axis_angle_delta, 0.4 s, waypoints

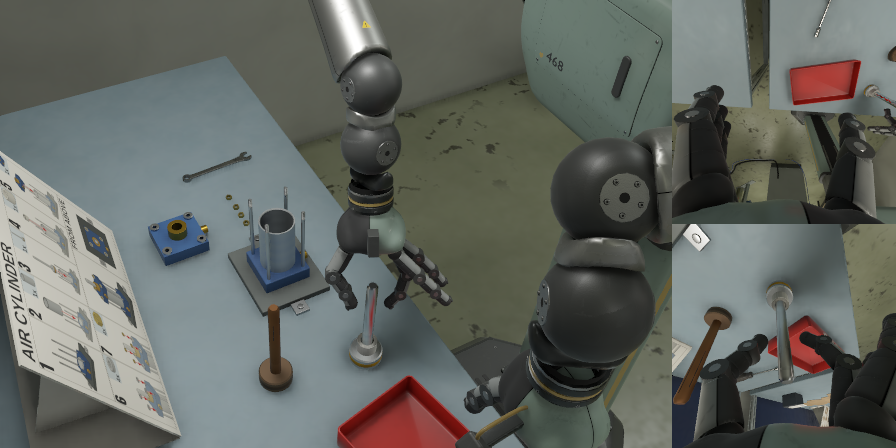R 467 35 129, 10 30 -95, -89 45 5, 36, tips 0 -28 145, 23 102 129, 0 26 147, -23 101 130. L 537 402 340, 0 0 -100, 0 -100 0, 126, tips 0 76 145, 23 -74 147, 0 -74 147, -23 -74 147. Base. Camera 866 606 996, -35 -60 -72, -88 47 4

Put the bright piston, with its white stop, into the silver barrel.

right position: 0.5 0.9 2.3; rotation: -0.88 0.47 0.05 18.0; thumb: 0.0 0.0 0.0; index: 0.0 0.0 0.0; middle: 0.0 0.0 0.0; ring: 0.0 0.2 -0.2
left position: 0.0 0.0 0.0; rotation: -1.00 0.00 -0.03 0.1
base: 0.0 0.0 0.0
